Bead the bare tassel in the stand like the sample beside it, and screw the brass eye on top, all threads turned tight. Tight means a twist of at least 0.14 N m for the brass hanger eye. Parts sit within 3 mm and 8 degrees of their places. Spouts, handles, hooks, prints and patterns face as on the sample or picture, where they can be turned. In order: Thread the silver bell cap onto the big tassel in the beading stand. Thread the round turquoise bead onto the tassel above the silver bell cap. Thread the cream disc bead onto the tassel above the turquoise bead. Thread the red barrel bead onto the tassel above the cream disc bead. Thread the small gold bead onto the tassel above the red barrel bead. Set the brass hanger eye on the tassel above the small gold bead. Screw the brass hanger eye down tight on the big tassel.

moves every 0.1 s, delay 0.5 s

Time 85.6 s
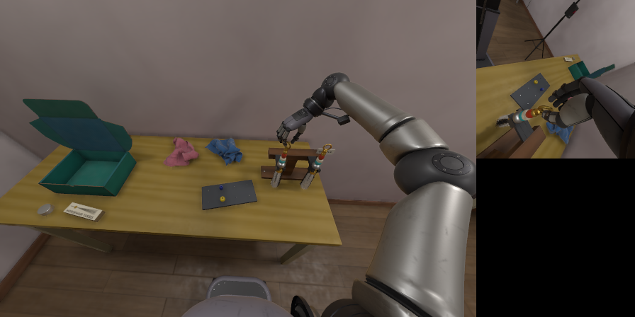C549 R539596352500600500403500475017t512525604i517554605m503554605r490555603e576556289

R496501500501567501500i500495500r500496500
R496501501501565501500i500495500
R497500501500563501500t501502500i500497500r500500499
R498500501500563501500t501508498i500498498m500498499r500501500
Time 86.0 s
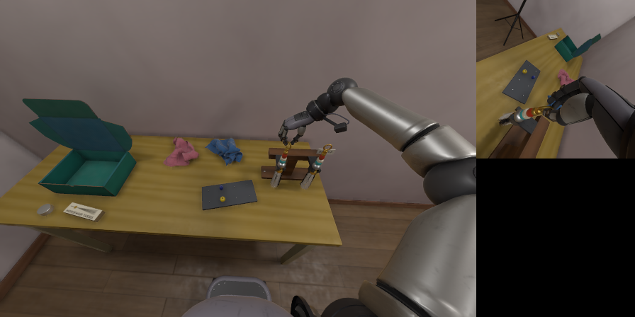C549 R540596353501600499404502529008t512529605i517549605m503550605r490547602e587552277

R499500501500564500500t502515496i500495497m500496499e438445501
R500500501500567500500t503517494i499493496m501495498
R500499502501570499500e427469516
R501499502501572499500t502514495i499491496m501494498r500499500
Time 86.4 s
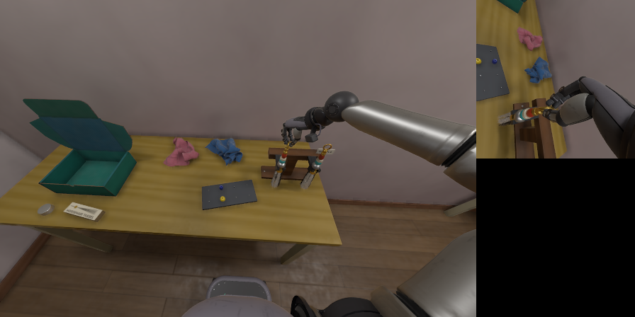C549 R539597353501600499445501583008t512528604i518545605m503551605r490542602e587542270

R500499502501572499500t502513495m500494498
R499500501500572500500i500490496
R499500501500572500500t502512496i499491497
R498500500500559500500t503513495i499491496
